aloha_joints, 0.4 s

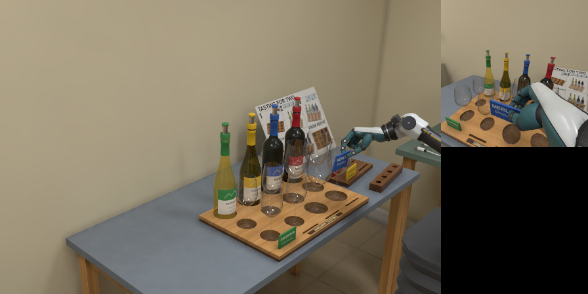R joints 15 42 104 70 -55 14, 550 -298 255, 23 60 -77, 95 2 30, 1, tips 17 44 122, 22 61 124, 4 59 123, -10 40 66, -22 39 59. Torso joints 403. Base. Camera -316 1197 989, 65 -66 -39, -71 -70 0
[0.262, 0.727, 1.820, 1.218, -0.960, 0.244, 0.01, 0.017, 0.044, 0.122, 0.022, 0.061, 0.124, 0.004, 0.059, 0.123, -0.010, 0.040, 0.066, -0.022, 0.039, 0.059, 0.403, 0.000, 0.000, 0.000]

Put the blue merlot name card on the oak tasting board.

[0.150, 0.626, 1.636, 1.405, -0.717, -0.209, 0.00, 0.017, 0.050, 0.120, 0.022, 0.057, 0.123, 0.004, 0.056, 0.121, -0.010, 0.040, 0.066, -0.022, 0.039, 0.060, 0.403, 0.000, 0.000, 0.000]
